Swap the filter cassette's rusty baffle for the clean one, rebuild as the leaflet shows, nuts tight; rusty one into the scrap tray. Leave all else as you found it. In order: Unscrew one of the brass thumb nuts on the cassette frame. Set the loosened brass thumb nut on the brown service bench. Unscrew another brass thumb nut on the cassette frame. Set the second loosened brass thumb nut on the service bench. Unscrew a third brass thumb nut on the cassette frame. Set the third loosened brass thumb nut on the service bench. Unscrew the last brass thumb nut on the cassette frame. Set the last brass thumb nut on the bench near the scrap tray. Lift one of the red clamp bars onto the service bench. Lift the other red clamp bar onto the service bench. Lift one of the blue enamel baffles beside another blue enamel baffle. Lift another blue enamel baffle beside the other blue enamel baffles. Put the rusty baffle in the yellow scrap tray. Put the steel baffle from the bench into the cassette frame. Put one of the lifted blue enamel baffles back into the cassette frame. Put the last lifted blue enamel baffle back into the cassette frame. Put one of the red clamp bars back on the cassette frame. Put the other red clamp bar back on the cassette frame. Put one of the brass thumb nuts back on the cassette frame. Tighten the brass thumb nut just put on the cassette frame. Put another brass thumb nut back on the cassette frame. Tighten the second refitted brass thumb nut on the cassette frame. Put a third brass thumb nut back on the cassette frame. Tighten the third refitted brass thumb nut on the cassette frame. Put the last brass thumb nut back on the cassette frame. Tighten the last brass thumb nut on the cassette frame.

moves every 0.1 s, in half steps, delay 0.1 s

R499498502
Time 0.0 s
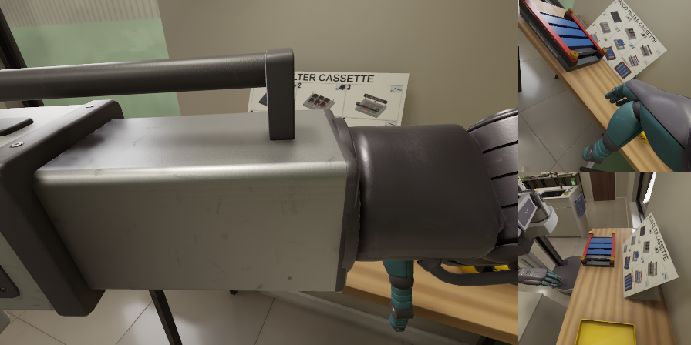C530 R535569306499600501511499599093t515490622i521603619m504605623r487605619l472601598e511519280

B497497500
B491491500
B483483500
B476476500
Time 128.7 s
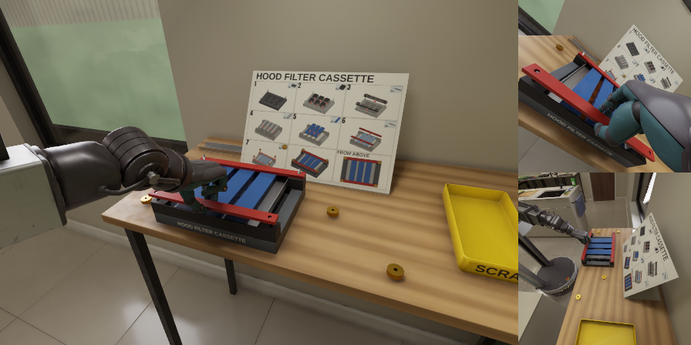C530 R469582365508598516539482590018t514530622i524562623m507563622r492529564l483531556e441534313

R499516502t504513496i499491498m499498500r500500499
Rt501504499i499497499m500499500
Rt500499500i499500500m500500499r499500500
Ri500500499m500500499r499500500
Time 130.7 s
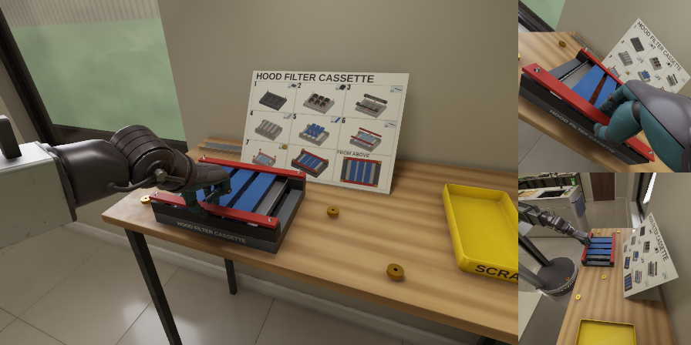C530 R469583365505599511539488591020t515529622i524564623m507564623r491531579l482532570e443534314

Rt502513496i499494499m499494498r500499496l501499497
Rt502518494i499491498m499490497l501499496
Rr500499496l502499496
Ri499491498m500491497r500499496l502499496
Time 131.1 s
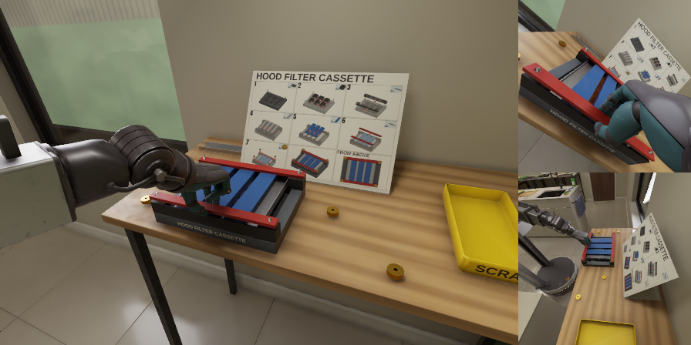C530 R469583365505599511539488591018t515531621i523564623m506564622r492531576l482532568e443534314

Rr500499496l501500496
Rr500499496l501499496
Rt502517494r500499496l501499496
R501504502r500499496l501500496
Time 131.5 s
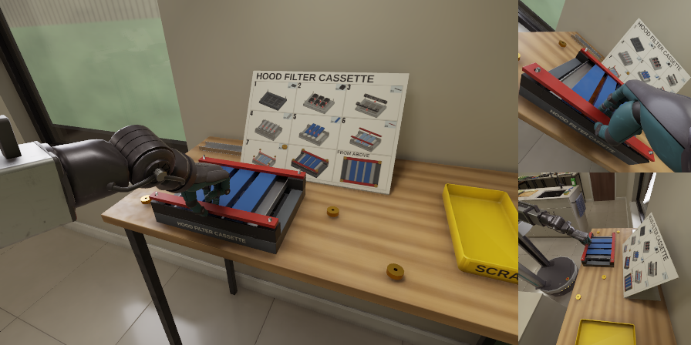C530 R469583365505599511539488591017t515531621i524563623m506564622r492530573l484531563e443534314

R501510502
R500510500r500499496
R502508501r500500496l500500498
hold
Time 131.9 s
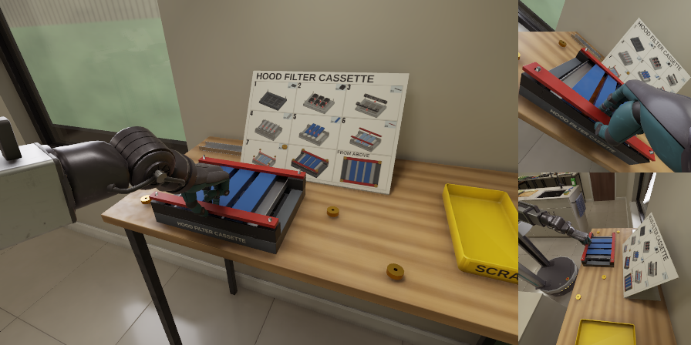C530 R469584365505599512539487591017t515532621i524564623m506564623r492528568l484531558e443534314

R501508504
R497502503t501516495r500500497
hold
R498502501
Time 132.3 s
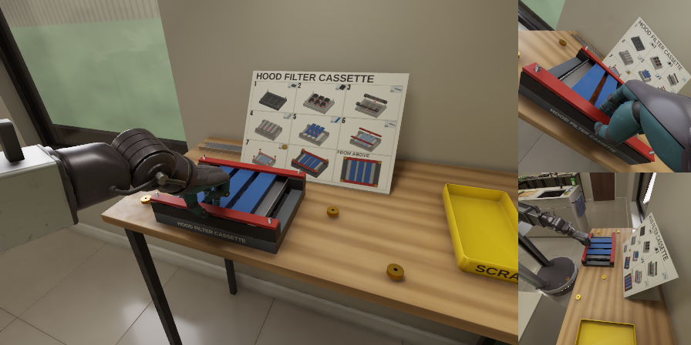C530 R469585365505599512539487591017t515531621i524563623m506564622r492528566l484531557e443535314

R500502500
hold
R501502502t501513496i499493499m500494498
Rt500504499i500498500m500498500r500500499
Rt500499500i500501500m500501500r500500501
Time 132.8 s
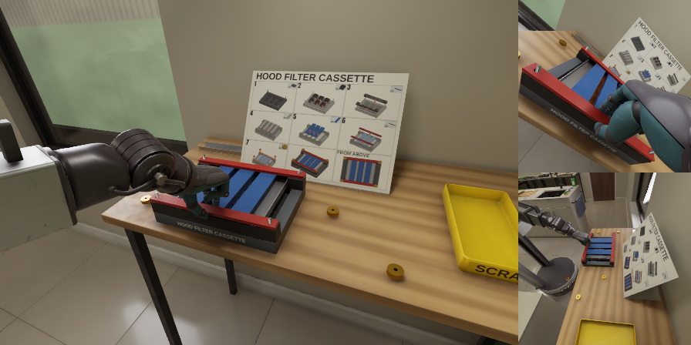C530 R469585365505599512539487591018t515531622i524564623m507564622r492528565l484531556e443535314

Rr499500500
R501500502i500501500m500502500r500500499
R501494502t500500499i500501500r500500499
R501486502t500498500i500503500m500504500
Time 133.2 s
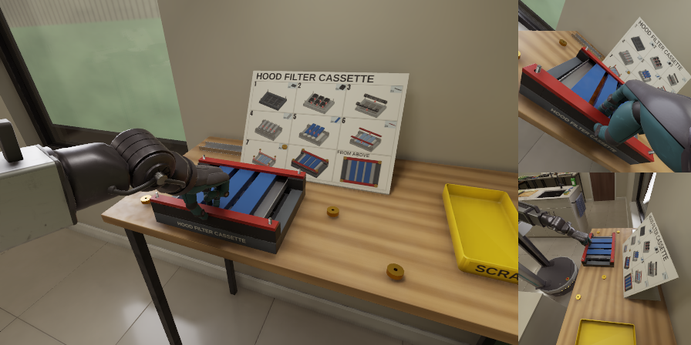C530 R469585365505599511539488591021t515529622i524565623m507565623r492528566l484531556e443535314

R501482502500498500500t500493500i500506500m500506500r500500503l500500502
R501484502t500494500r500501505l499500508
R501490502r500501505l499500507
Rt500499500r500501504l499502510
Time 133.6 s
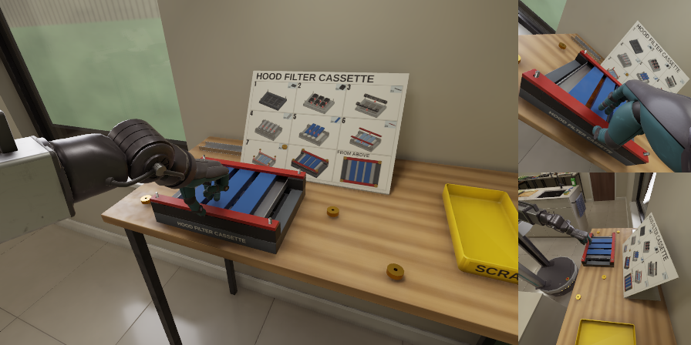C530 R469581365505599512538488592031t514524622i524570623m507571623r492528568l483530559e444532314

Rr499502505
Rr499502505
R501498502r499501503l500501504
R501490502502500499500r500501503l500501502
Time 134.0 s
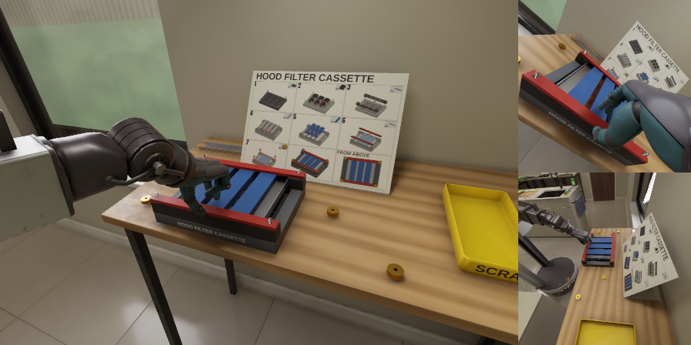C530 R469581365505599512538487592033t514523622i524571623m507572623r492531576l482532568e444532314

R500480500504502499500l500500502
R500476500504502499500
R501478502504500499500
R501496504504500499500
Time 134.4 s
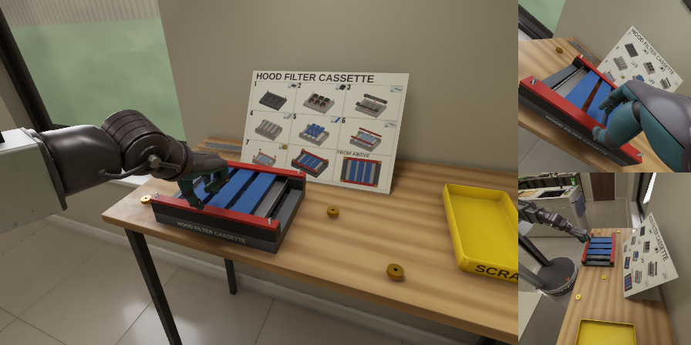C530 R469577365506599514539485591033t514523622i524571623m507572623r492531578l481532570e443529313

R501512502503502497500
R501512502
hold
hold
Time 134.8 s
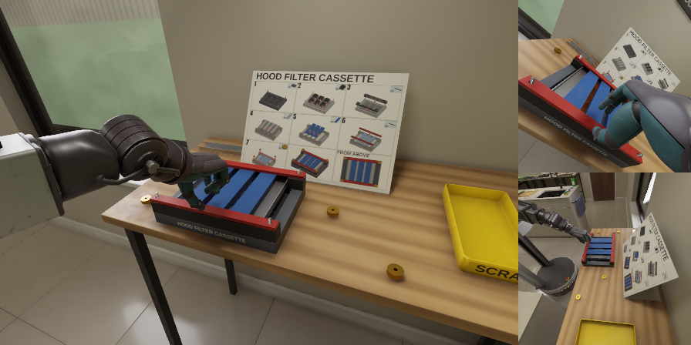C530 R470577365507598516539483590033t514523622i524571623m507572623r492532578l482532570e442530312

hold
R499510502
R499522502
R499528502
R499530502t501502500i500496500m500499500
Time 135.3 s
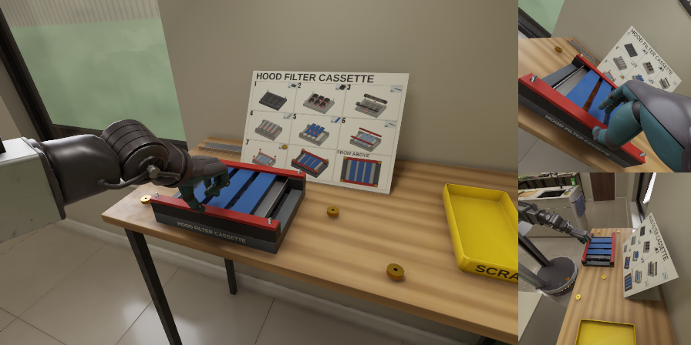C530 R469579365507598516539483590033t514523622i524571623m507572623r492532578l482532570e442532312

R501526502t501505500i500493500m500495500
R501520502t500509500i500493500m500492500
Rt500505500i500493499m500495500
Rt500499500m500496500
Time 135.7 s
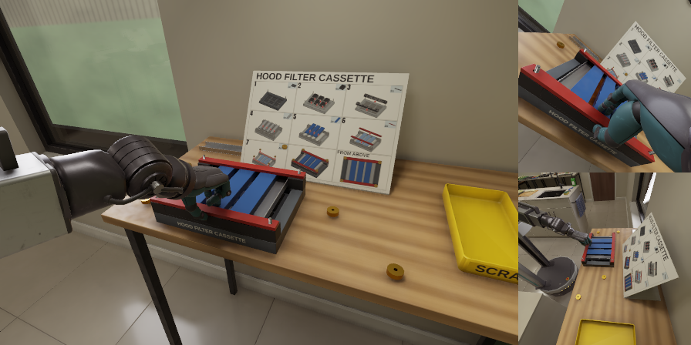C530 R469585365507598516539482590025t515527622i524565623m507568623r492532578l482532570e442537312

R501506502501498502500m500494500
Ri500501500
R501506502498500501500t500503499m500499499
Rt501510498i499498500m499497498r500499498l501500499
